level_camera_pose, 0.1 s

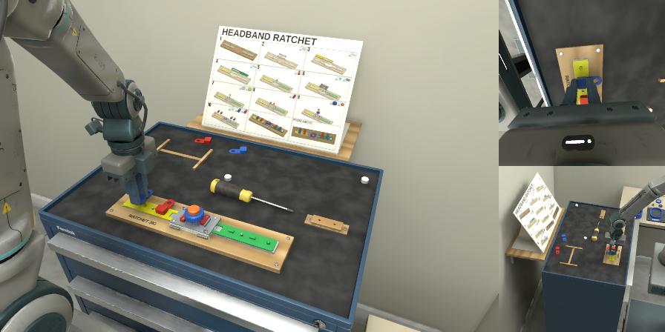R -237 491 599, 0 100 0, 39 0 92, 17. Base. Camera 538, 0 57 82, 100 0 0
R441623400500600500539500592017 B500500500

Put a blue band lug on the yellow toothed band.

R442623399501600501540499592000
